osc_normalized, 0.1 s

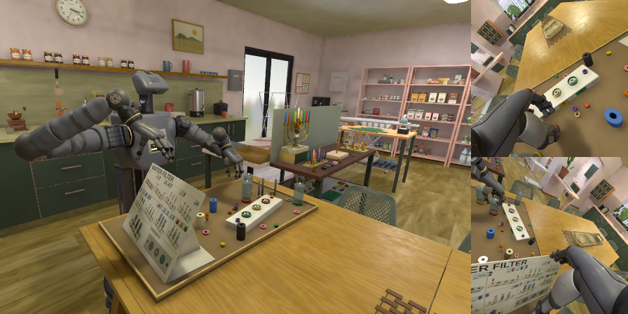R 446 -297 1115, 0 -1 -100, 87 50 0, 96, tips 15 -12 123, 21 106 124, 4 106 125, -13 107 122, -28 104 102. L 492 143 934, 0 0 -100, -100 6 0, 30, tips 15 -24 124, 24 -69 126, 6 -69 125, -10 -40 66, -21 -39 59. Base. Camera 1123 -863 1361, -50 82 -27, 85 53 3

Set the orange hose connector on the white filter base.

[0.000, 0.000, 0.000, 0.000, 0.000, 0.000, -1.00, 0.000, 0.000, 0.000, 0.000, 0.000, 0.000, 0.000, 0.000, 0.000, 0.000, 0.000, 0.000, 0.000, 0.000, 0.000, -0.005, -0.137, -0.057, 0.001, -0.001, -0.013, 0.39, 0.000, 0.000, 0.000, 0.000, 0.000, 0.000, 0.000, 0.000, 0.000, 0.000, 0.000, 0.000, 0.000, 0.000, 0.000, 0.000, 0.000, 0.000]
